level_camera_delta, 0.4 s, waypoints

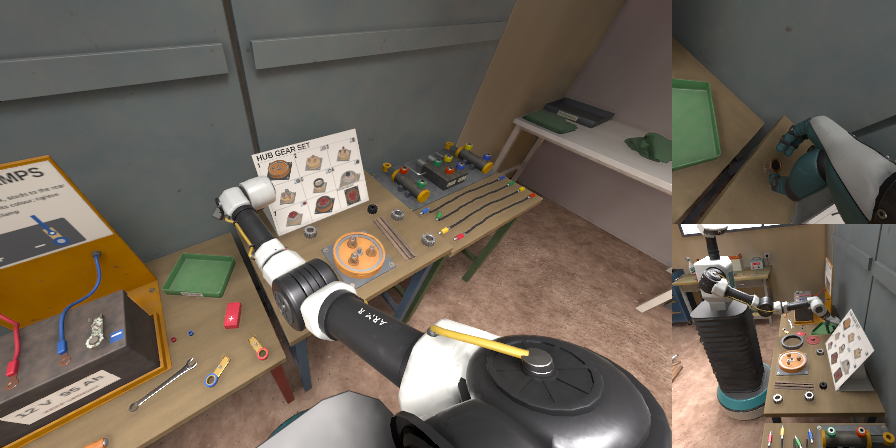R -257 606 560, 0 100 0, -66 0 75, 31, tips 15 23 124, 23 68 126, 7 70 125, -10 40 66, -22 39 60. Base. Camera 648, 3 72 69, 100 -4 0

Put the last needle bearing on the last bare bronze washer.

R501521500500500500486t500506500i500490500m500491500r500500500l500500500 B500500500
